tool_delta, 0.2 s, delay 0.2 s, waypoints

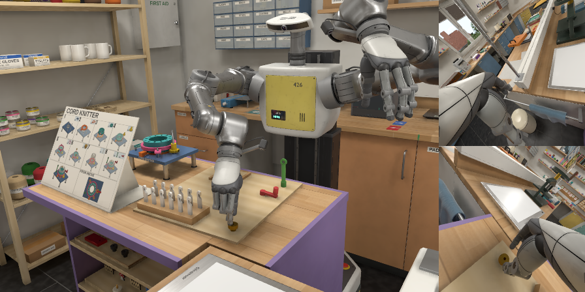R 11 459 871, 0 100 0, -26 0 -97, 19, tips 14 26 134, 17 76 135, 7 47 80, -11 44 71. L 316 167 757, 0 100 0, -14 0 99, 104, tips 9 10 133, 25 -112 135, 7 -113 135, -11 -113 131. Base. Camera 1362, -1 30 96, 100 5 0

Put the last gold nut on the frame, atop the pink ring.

R498501500500500502499t500499499i499499500m500501500r500500500 L499500500 B500500500
